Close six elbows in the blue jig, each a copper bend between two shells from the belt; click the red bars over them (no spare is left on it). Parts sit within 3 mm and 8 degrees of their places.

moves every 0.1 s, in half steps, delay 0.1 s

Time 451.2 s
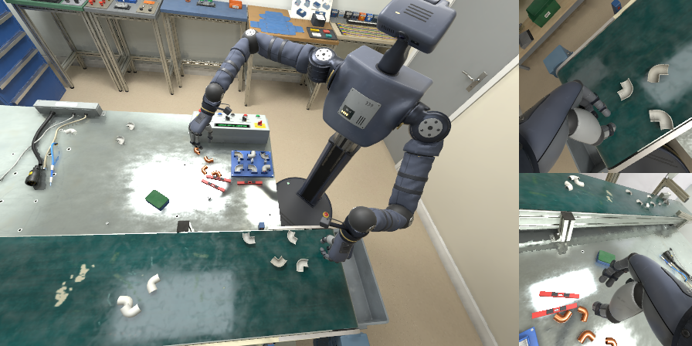C557 R462692408512599489428501431034t515522625i524571626m507571625r490540566l479540559e510622499 L582692298491590542499458591004t515467624i516439625m506457574r490460566l479461560e655675322

R453588571504518500500 L438514475504434479500e430424455
R464600566506522504500 L437532472494434481500e420442478
R470604564509526505500 L439550473486436482500e417454497
R475604562511530506500 L446552474479444485500e420468511
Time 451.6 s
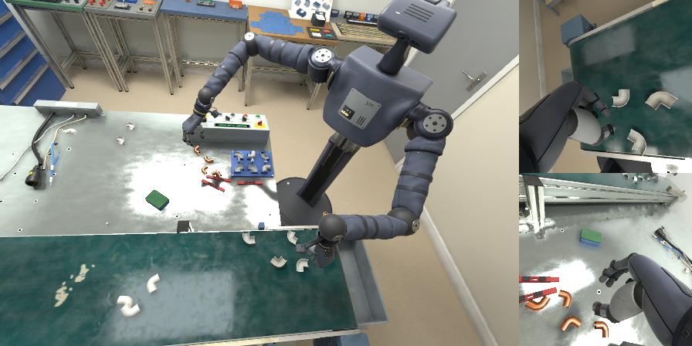C557 R451710424511599490419504442034t515522625i524571626m507571625r490540566l479540559e510625498 L569696293484591539449459575004t515467624i516439625m506457574r490460566l479461560e640659311

R478602558513532510500 L454544477474454489500e426484525
R482592552511530511500 L469532487478468494500e446496526
R486580545511526511500 L483520494486480497500
R489556530507518508500 L494510496493490499500
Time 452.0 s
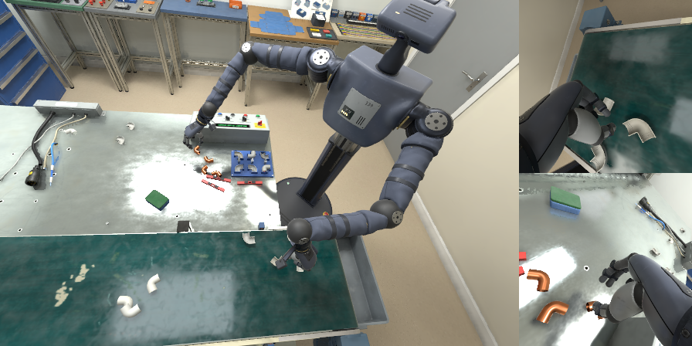C557 R445733437505600496408503462034t515522625i524571626m507571625r490540566l479540559e509633494 L559706288483597518422475557004t515467624i516439625m506457574r490460566l479461560e625654315

R493532516504512505500
R498514505
R501504502501502502500
hold
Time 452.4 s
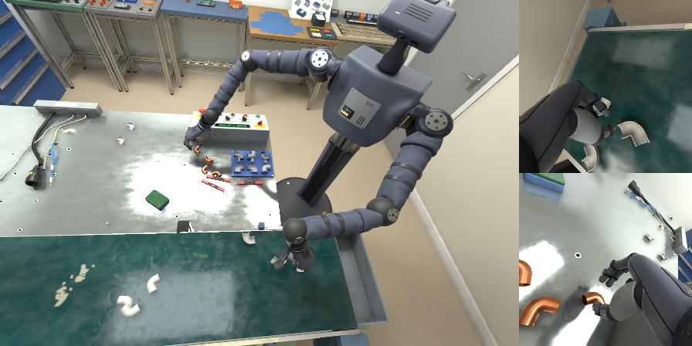C557 R443741442501600500404501471034t515522625i524571626m507571625r490540566l479540559e509639491 L558708287483597514419478555004t515467624i516439625m506457574r490460566l479461560e623654317

hold
hold
L500500500
hold
R501498497
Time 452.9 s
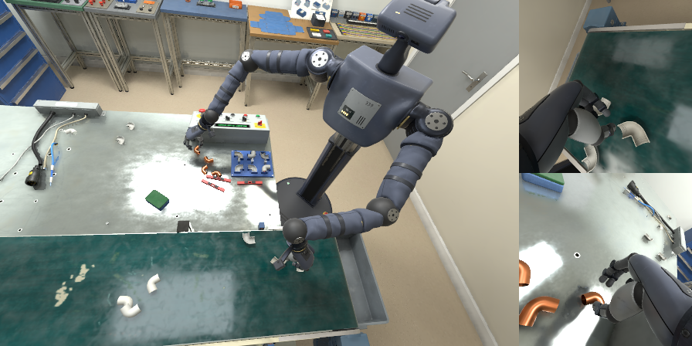C557 R443741442500600500404500472034t515522625i524571626m507571625r490540566l479540559e509639491 L558708287483597514419478555004t515467624i516439625m506457574r490460566l479461560e623654317

hold
hold
hold
R498504512500502500500 L490504506500504500500
R497512519501504502500 L478510511500508500500
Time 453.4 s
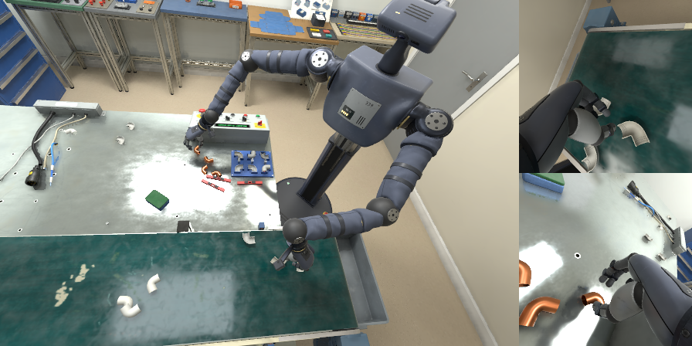C557 R443741442500600500404500472034t515522625i524571626m507571625r490540566l479540559e509639491 L558708287483597514419478555004t515467624i516439625m506457574r490460566l479461560e623654317

R497528514501504502500 L484526509
R500540504 L494538502
R502536499 L500536500
R501524497 L501524497
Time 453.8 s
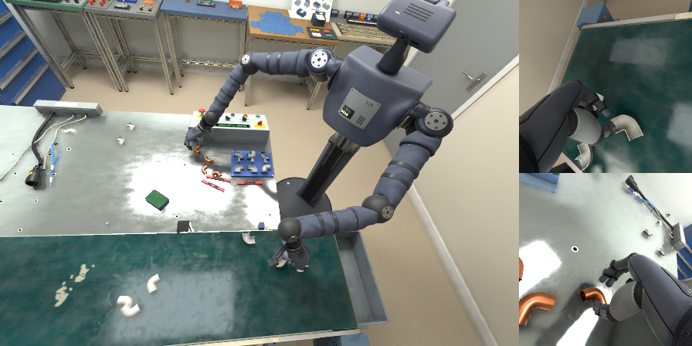C557 R443747445500600500403500474034t515522625i524571626m507571625r490540566l479540559e510643489 L555713289483597515421478557004t515467624i516439625m506457574r490460566l479461560e619655319

R500514500 L502514499
R500508500t500506500i500495500m500496500 L501510502t500496500i500504500
R500506500t500507500i500489500m500489500 L501506502i500505500
Rt500506500i500494500m500495500 L500504500t500496500i500505500
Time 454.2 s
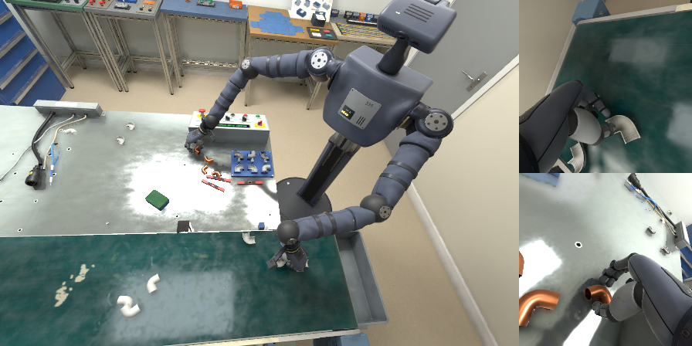C557 R443751445499600500403499474032t515523625i524570626m507570625r490540566l479540559e510646487 L555717289483597515421478557003t515467624i516440626m506457574r490460566l479461560e619656321

Rt500506500i500495500m500494500 Lt500496500i501505500
Rt500503500i500499500m500499500 Lt500496500i501505500
Rt500504499i499496499m500497499r500500499l500500499 Lt500496500
Rr500500497l500500498 L500498500t500499500
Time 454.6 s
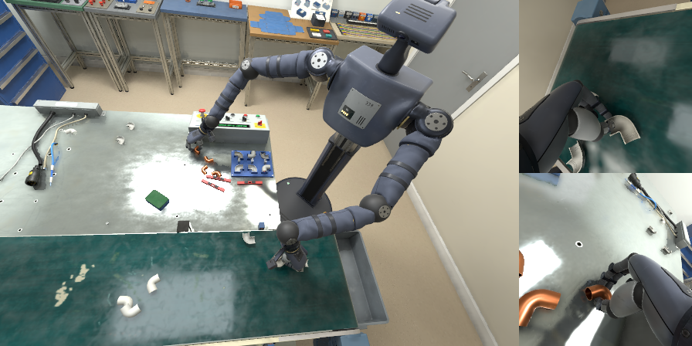C557 R443751445499600500403499474018t515529625i524563626m507563626r490540566l479540559e510646487 L555717289483597515421478557000t515462624i516446626m506457574r490460566l479461560e619656321

Rt500506498i500495499m499496499l500500497 L500488500t501496499i501506498m500500499r500500499l500500499
R500496500r500500497 L500478500m500500497r500500497l500500498
R501474497498502501500l500500498 L502466499t501494498i501506498l500500497
R504448494495504504500 L502458499t500494498m500500497r500500497
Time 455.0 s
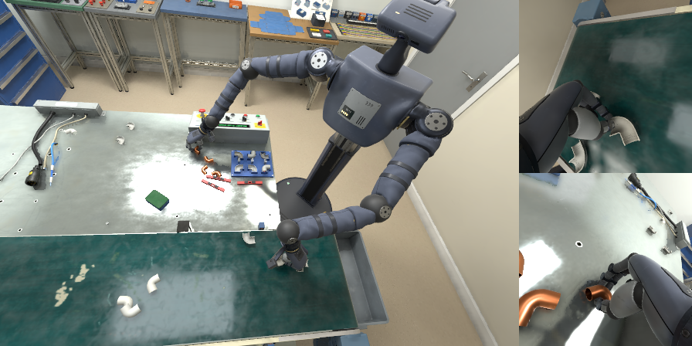C557 R443751445499600500403500474016t515530625i524561626m506561625r490540563l479540557e510646487 L555715289483597515421478558000t515461625i517448626m506457573r490460565l479461559e619656320

R518432486489508515500i499497499r500501498e511464548 L502462499m500500497r500499498l500499498e507482484
R531422475482514525500 L501472502r500499498e506478483
R546418464479516532500 L501482502e504484488
R573424457476516538500 L502490499e502492495
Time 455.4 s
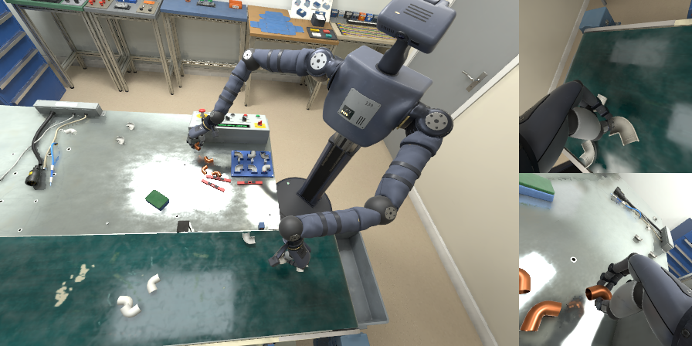C557 R446737441489599492403487481016t515530624i524561626m506561625r490541561l478540555e512639497 L555707289483597515421478558000t515460624i517448626m506457569r490459562l478460556e620652317

R599436456478512537500
R616458462486502529500 L499500498
R626482475497490519500
R630500491505480507500
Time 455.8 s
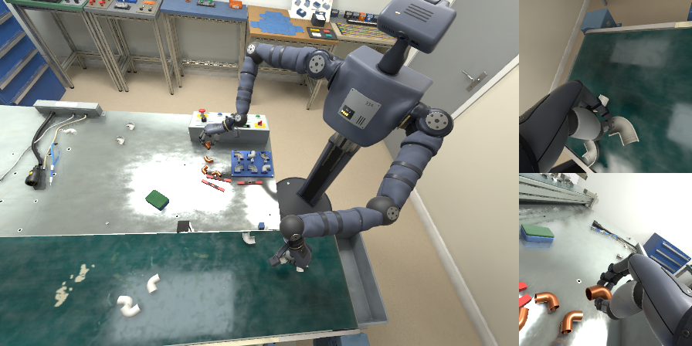C557 R465723432463591480408461492016t515530624i524561626m506561625r490541560l478540555e516636504 L555706289483597515421478557000t515460624i517448626m506457569r490459561l478460556e620651316

R628512502512474497500
R627522509518470491500
R626528512520466485500
R624532515520462481500
